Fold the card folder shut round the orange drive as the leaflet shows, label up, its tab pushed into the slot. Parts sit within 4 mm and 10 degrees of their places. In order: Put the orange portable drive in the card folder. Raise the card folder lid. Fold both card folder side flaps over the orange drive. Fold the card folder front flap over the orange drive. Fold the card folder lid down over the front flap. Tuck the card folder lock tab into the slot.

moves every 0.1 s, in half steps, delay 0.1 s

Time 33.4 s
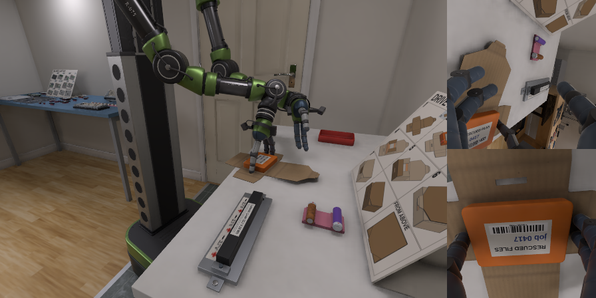C523 R532586424501600501556499583126t500427645i512570646m488570647e458507438 L563561413492557418483418445082t500554646i512447647m488462647e500516513

R495508502t500503501 L524488559
R495490502i500498501m500498501 L536496562m500494499
R495472502 L529500563
R495454502i500499500m500499500 L516500562
R496452500 L503498552
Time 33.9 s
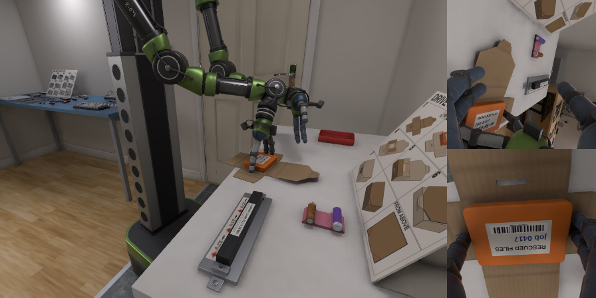C523 R532585424500600501555499584124t500428645i512569647m488570647e457508439 L565558424491556418483418445090t500554646i512447647m488448647e498517516

R495466502t500499499i500502499m500501499 L496498533
R496482500
Rt500499500i500501500
Rm500501500
R498500499
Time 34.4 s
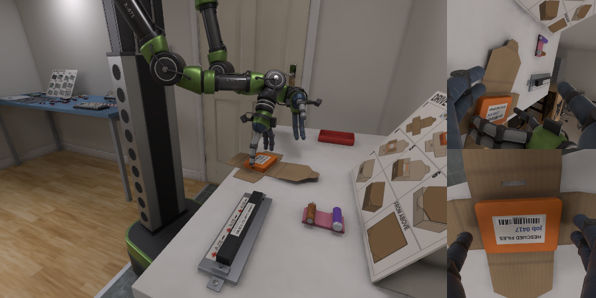C523 R531579425500600501554499584125t500428645i512570646m488570646e455509439 L566557431491556418483418445090t500554646i512447647m488447646e497517518

L497498501
hold
hold
hold
L496500498
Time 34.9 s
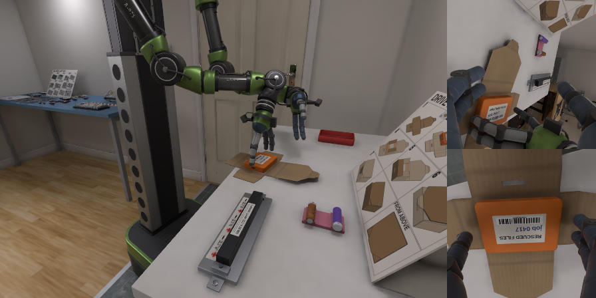C523 R531579425500600501554499584125t500428646i512570647m488571647e455509439 L566557431491556418483418445090t500554646i512447647m488447646e497517518

R498498499
hold
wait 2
R494500499491506490500t500497500i500504500m500503500 L505506489
R493502497485512480500 L512514477
R492514499485512480500 L521524463
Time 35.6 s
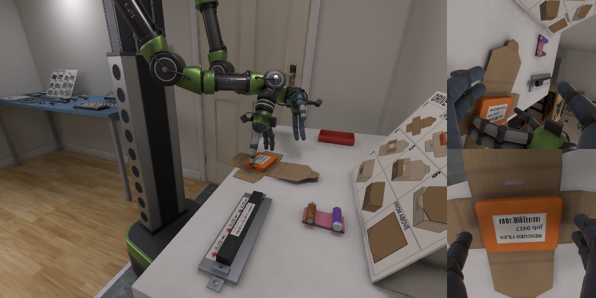C523 R531579424502600499555500583126t500427646i512573647m488573646e455509439 L566558430491556418483418445090t500554646i512447647m488447646e497517518

R496526498 L523534453
R498530499 L522542446
R498526499 L519546447
R498516499 L513534460
hold
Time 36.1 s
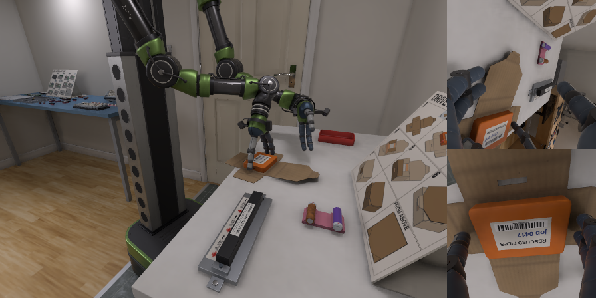C523 R531584424509599493559500581126t500425646i512574647m488574646e452511440 L571565421491556418483418446090t500554646i512447647m488447646e506515513

hold
L496500498
hold
hold
hold
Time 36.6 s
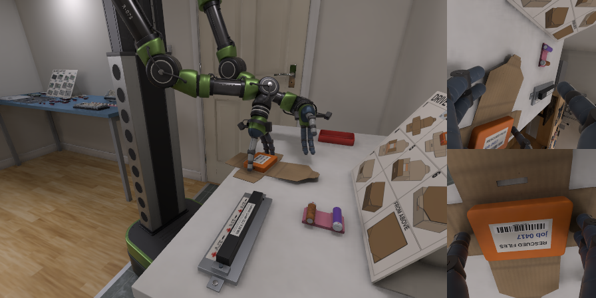C523 R531584424509599493559500581126t500425646i512574647m488574646e452511440 L571567419491556418483418446090t500554646i512447647m488447646e509514511

hold
L500498500
L500498500
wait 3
Rt500508500i500491500m500491500 L499514487
Rt500512500i500488500m500488500 L499530473
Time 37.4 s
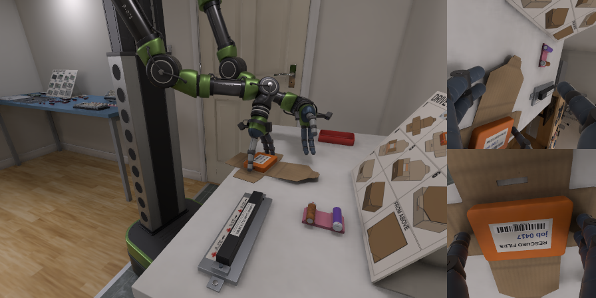C523 R531584424509599493559500581126t500425646i512574647m488574646e452510440 L572567419491556418483418445090t500554646i512447647m488447646e510513510

Ri500489500m500488500 L498540464
Rt500500499i500500499m500499500 L497540468
R498496499t500505501i500496501m500496501 L497528477
R498492499t500513503i500490502m500490502
R495492498498498499500t500521502i500484502m500483502
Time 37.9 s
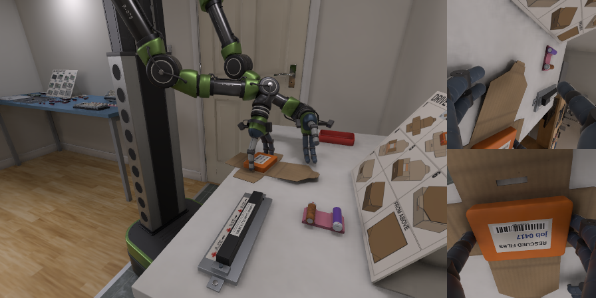C523 R531584424509599493559500581112t500435646i512564647m488564647e452510440 L572573414491556418483418446090t500554646i512447647m488447646e516510505

R493494495498496499500
R493498495i500485502m500484502
R495504496501496498500
Rt500516502
Rt500515502i500486502m500485502
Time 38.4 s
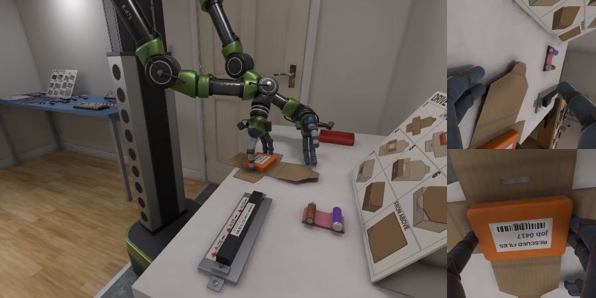C523 R531584423510599493557500582107t500439646i512562647m488562647e451511439 L572574413491556418483418445090t500554646i512447647m488447646e517510505

R497500501500500500500
Rt500514502i500487502
hold
Rm500486502
Rt500510502i500490502m500489502
Rt500504501i500497501m500496501 L496502498
Rt500499500i500501500m500501500 L495506498
R497506501501500498500t500498500i500502500m500502500 L493508495
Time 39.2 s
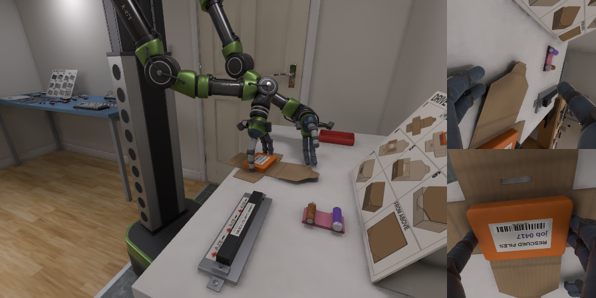C523 R531584423510599493557500582107t500438646i512562647m488562647e450511439 L572574413491556418483418445090t500554646i512447647m488447646e517510505

R499512502503500499500t500497500i500503500m500503500 L493508495
R499518502t500496500i500504500m500504500 L494504493
R500520500t500493500i500505500m500505500 L492500492
R498520499i500505500m500504500 L491498492
Rt500495500i500505500 L490498489
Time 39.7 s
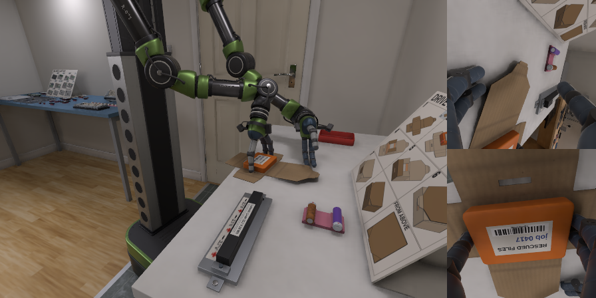C523 R531585424511599495557498582118t500432646i512567647m488568647e451511439 L571576412491556418483418445090t500554646i512447647m488448646e518509503

R495520498t500496499i500503500 L492500488
Ri500503499 L492500488
L495492491
L493482495
L492468499
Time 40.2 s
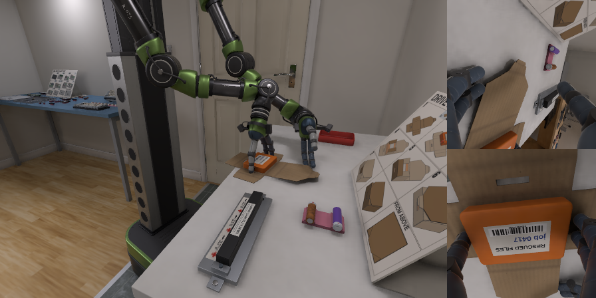C523 R531586424510599494557499582125t500428646i512571646m488570647e452510439 L570576411491556418483418445091t500554646i512447647m488446646e517509503

Rt500498499 L490458502
Ri500501500 L483448508m500503501
L480444511m500504501
L481454509m500505501
Lm500506501
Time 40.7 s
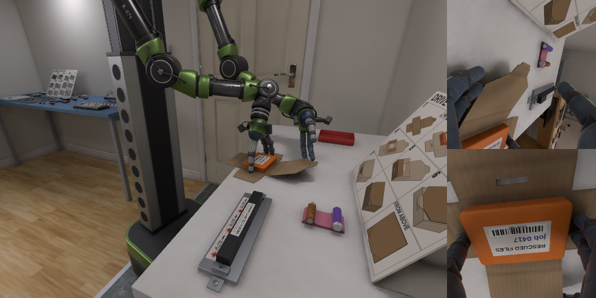C523 R531586424510599494557499582126t500428645i512572646m488570647e452510439 L568568411491557418483418445092t500554646i512447647m488444646e510513507

Ri500500501
Lm500507501
Ri500499501 L496498498
Rt500499500 Lm500508501
Ri500499500 L496496500m500509501
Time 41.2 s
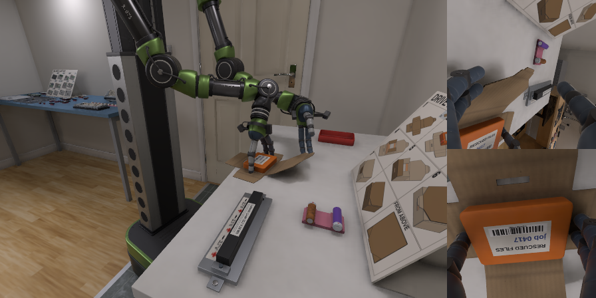C523 R531586424511599495557498582126t500428645i512572647m488570647e452511439 L567565412492557418483418445092t500554646i512447647m488444646e507514509

L488486501m500509501
L480476506m500509501
L471466511m500509501
Ri500498501 L465462515m500510501
Rt500501500 L464464517
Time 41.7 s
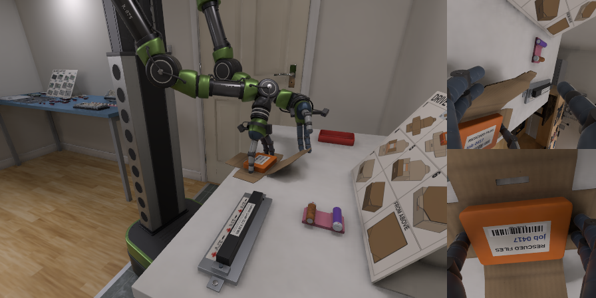C523 R531586424510599495557498582126t500427645i512571646m488570647e452511439 L565562413492557418482418445091t500554646i512447647m488445646e504515511

L464470517
L473480512m500511501
hold
hold
Ri500497501 Lm500511501
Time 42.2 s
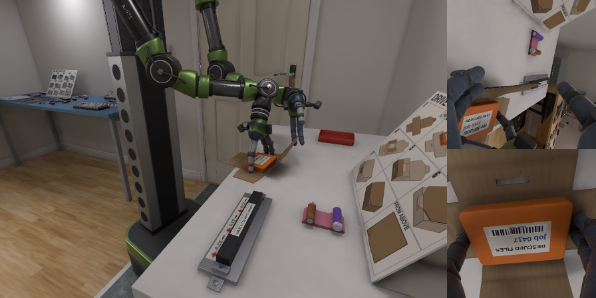C523 R531586424511599495557498582126t500428645i512572646m488570647e452511439 L560557417492557418482419445091t500554646i512447647m488446646e496517516

Rt500501501
L495498496m500511501
L496498498m500511501
Rt500502501i500497502 L509498515
R494514499 L522500534
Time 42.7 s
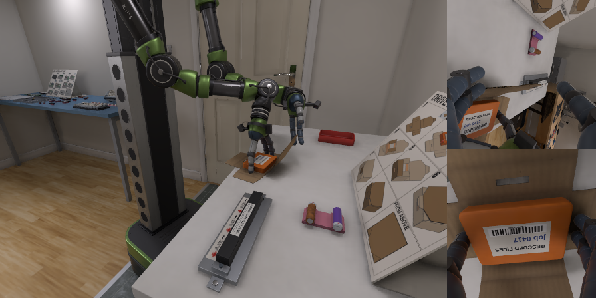C523 R531586424511599495558498582126t500427645i512571646m488570647e452510439 L560557417492557418482418445090t500554646i512447647m488446647e496517516

R494500499i500496502 L532504551
R494480499 L533512560m500499500
R494458499 L524518561m500493499
R496440500 L510520557m500492499
R496446500i500501500 L501516542m500494499
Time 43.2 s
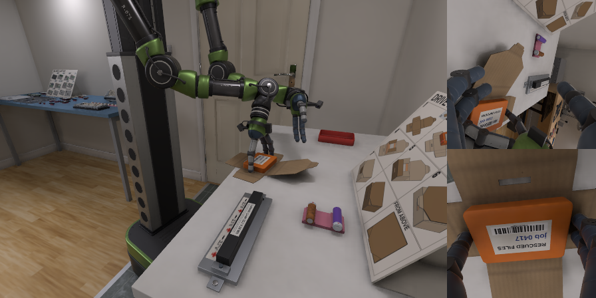C523 R531584423510599494557499582123t500429646i512569648m488570647e451511439 L565558425491556418483418446087t500554646i512447647m488453647e498517517

Rt500499500i500502499 L496508524
Lm500498500
hold
hold
hold
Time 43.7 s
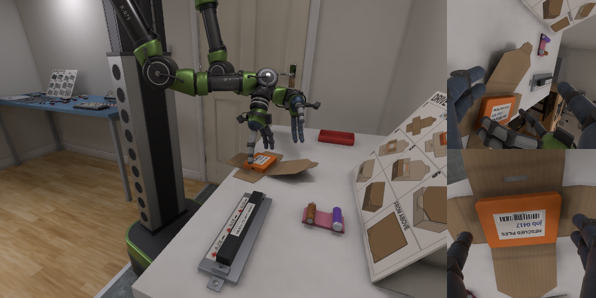C523 R531577423510599494557499582125t500428646i512570647m488570647e449512439 L565560431491556418483418446090t500554646i512447647m488447647e497517518

L497498501
hold
L497498503
hold
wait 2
R494494489513502495500t500503500i500497500m500496500 L492506509503506499500t500498500i500504500m500504500
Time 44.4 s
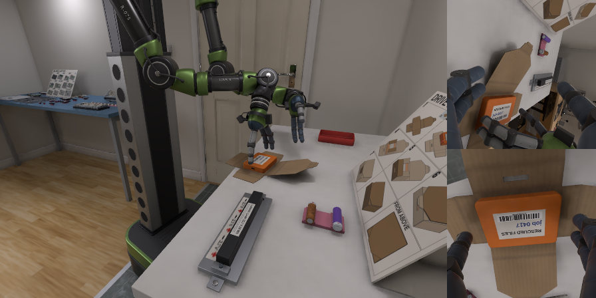C523 R531577423510599494557499582125t500428646i512570647m488570647e449512439 L565560431491556418483418445090t500554646i512447647m488447647e497517518

R490488478526504490500t500511500i500489500m500489500 L485512520507512499500t500490500i500511500m500512500
R479482463546506481500i500489500m500489500 L476520529514520498500i500511500m500512500
R471478452559506471500t500506500i500498500m500501500 L471524535519524497500t500490500i500511500m500512500
R461478444569506463500t500504500i500498500m500497500 L466530537523528497500t500489499i500512500m500511500
R455478443571506457500t500501499i500498499 L462536538523530497500t500489500i500505500m500505500
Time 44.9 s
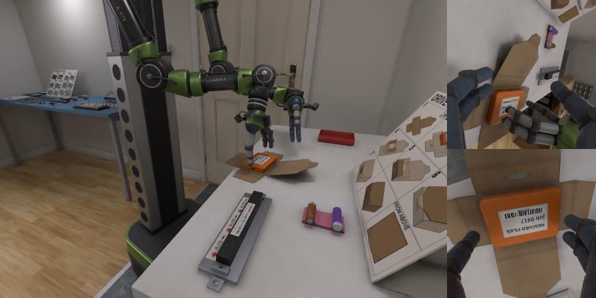C523 R529576420518598513558479579105t500438646i512560647m488561647e443514435 L562563435485561422478421443070t500545646i512458647m488459647e497517519

R449478447572508451500t500503500i500497500m500497500 L461540535525532498500t500495500i500505500m500505500
R447478451570508446500t500511501i500492501m500492501 L460542532525534498500i500501500m500501500
R446480454566512444500t500502500i500499500m500499500 L459542528525532498500t500496499i500505499m500505499
R448482460562512444500t500506500i500494500m500495500 L460542522522530499500t500498500i500502500m500502500
R455486467552512451500t500495499i500503499m500502499 L464538517521526498500t500496499i500503499m500503499
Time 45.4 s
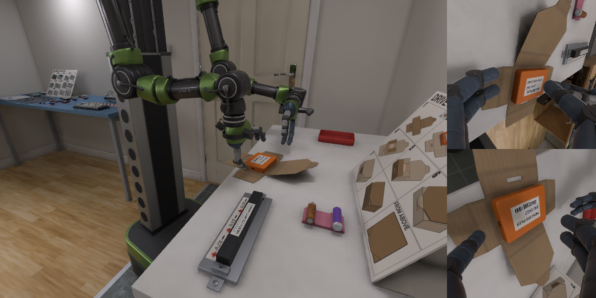C523 R521571410546571553547430554093t500446647i512555647m488556648e427518431 L555571442472572437464431437054t500536646i512465647m488466647e500517518

R466490474542512459500 L471530511518522499500t500501500i500500501m500500501
R477494483527508475500 L479520508512516499500t500501500i500500501
Lt500501500i500499500m500499500
R495498498505502493500
Li500500499
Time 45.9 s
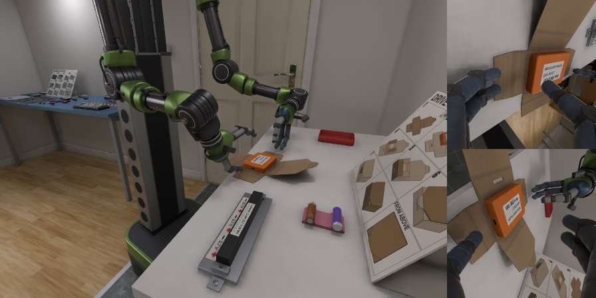C523 R515569406564542564530409529099t500441646i512558647m488557647e420518432 L549577444465579449455438436050t500534645i512467647m488467647e502516516

hold
hold
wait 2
R498500504 L500500500
hold
R498502504
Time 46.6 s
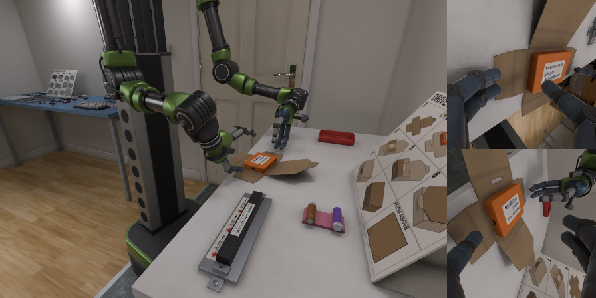C523 R515569406565541564529409529099t500441646i512558647m488558647e420518432 L549577444465579450454438436050t500534645i512467646m488467646e502516516

L498500499
R499500502
hold
hold
R502512505 L500510500t500502500i500498500m500498500
R504526511 L498518499
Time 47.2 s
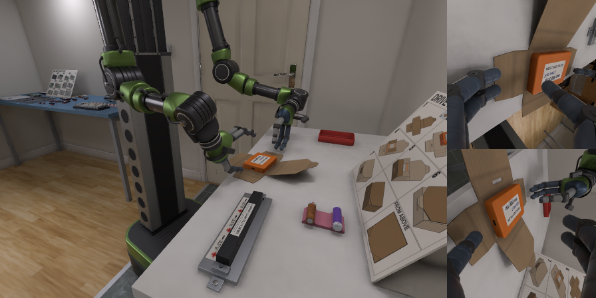C523 R515569406565541564529409529099t500441646i512558647m488558647e420518432 L549577444465579450454438436050t500534645i512467646m488467646e502516516

R504534511 L498524499
R503532508 L496522498
L493516495
R498512504 L491508492
Rt500496499 L490502489
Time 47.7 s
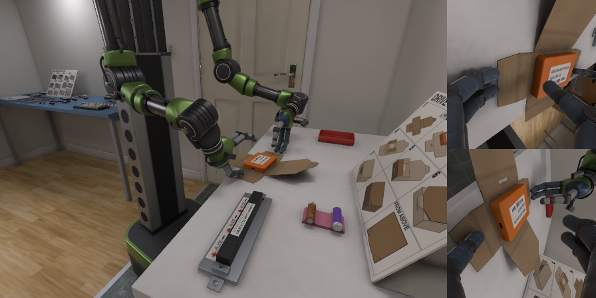C523 R516574407565541564529409529096t500445646i512558647m488558647e420518432 L549581443464579449454438436054t500536645i512465646m488465646e504516515

Rt500494499 L490500489
R500504504t500492499 L491498490i500500501m500500501
Rt500491499 L491494492
Rt500490499 L490490489i500502501
Rt500489499 L490486489499500502500i500504500m500504500
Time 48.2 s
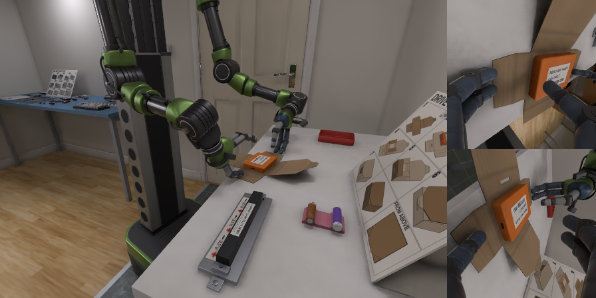C523 R516574407565541564529409530095t500446646i512558647m488558647e420518432 L548581442465579450454439435057t500536645i512462647m488462647e503516515

Rt500489498 L490482489i500506500m500506500
Rt500488498 L490476489i500508499m500508499
Rt500487498 L488474488i500510499m500510499
Rt500487497 L485474485i500511499m500511499
R498506504503500499500t500486497 L482478481i500512499m500512499
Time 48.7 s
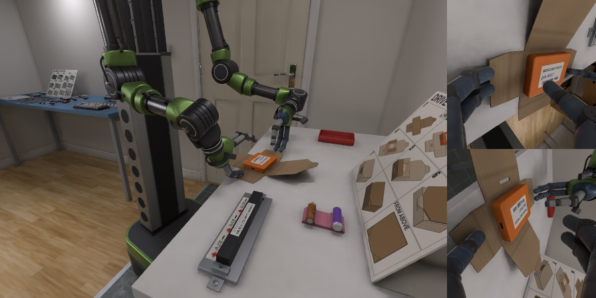C523 R516574407565542564529409530096t500445646i512558647m488558647e421518432 L548577441465580451454440435060t500536645i512459647m488459647e501516515

Rt500486497 L479482478i500512499m500513499
Rt500485497 L477488477i500510499
R498506504 L477490477
R498494504t500484497 L484480482i500501500m500501500
R498482504t500483496 L490472487i500495501m500495501
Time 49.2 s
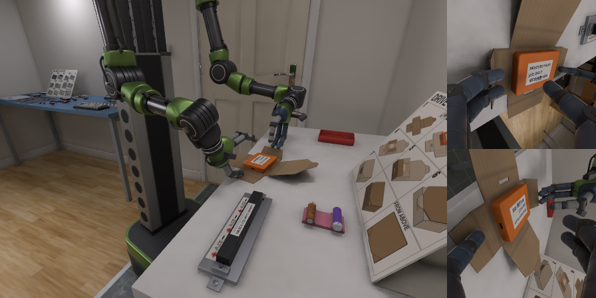C523 R516574407565541564529409529096t500444646i512558647m488558647e421518432 L544574437465579450454439435047t500536645i512472646m488472646e499517515

R497472503 L488486484i500493501m500493501
R493470497t500486496 L482508477
R485476485t500491498 L478536475
R477486472t500501500 L483552479m500498500
R475504467t500510503 L488558488
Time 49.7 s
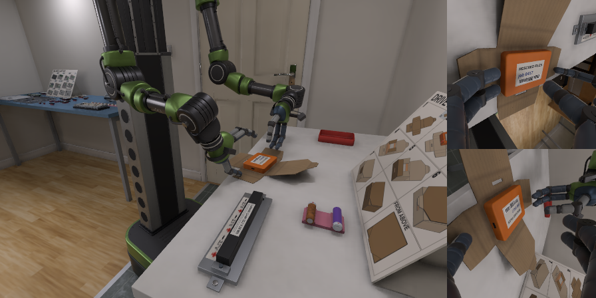C523 R515570407565541564529409529113t500428642i512558647m488558647e420518432 L542573433464579450455439436053t500536645i512466647m488466647e498517515

R478518471t500512503 L493552495
R486526483t500510502 L498536499
R492526494
R499518502
R505510509 L497508501i500497501m500497501
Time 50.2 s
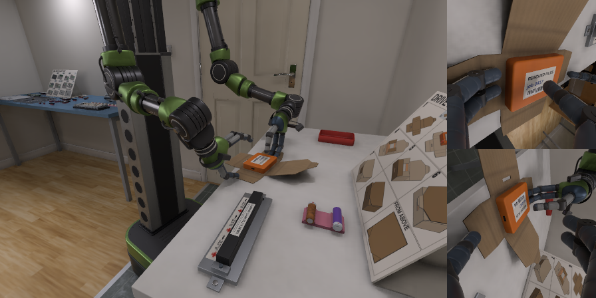C523 R512572402565541564529409528101t500440645i512558647m488558647e420518431 L541581432464579450455438436051t500536645i512468646m488468646e500516513

R509504510 Li500495501m500496501
R510500513 Lm500495501
R509498515 Li500494501m500494501
R510494513t500501501 Li500493501
R509490515 Lm500493501
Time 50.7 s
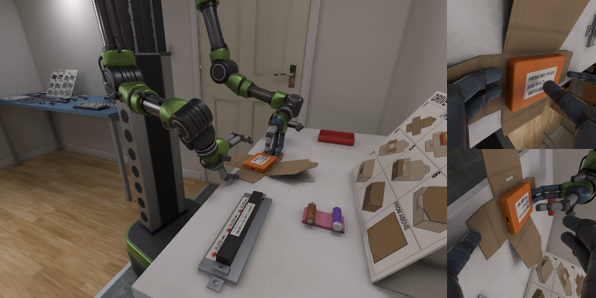C523 R512573403565542564530409530101t500440645i512558647m488558647e420518431 L541581432465579450454439435051t500536645i512468646m488468646e501516513

R509486515 Li500493501
R511482516t500505502 Li500492501m500492501
R511478516t500508502 Li500492502m500492502
R512476518t500510502 Li500492502m500492502
R513476521t500512502 L496506500i500492502m500492502
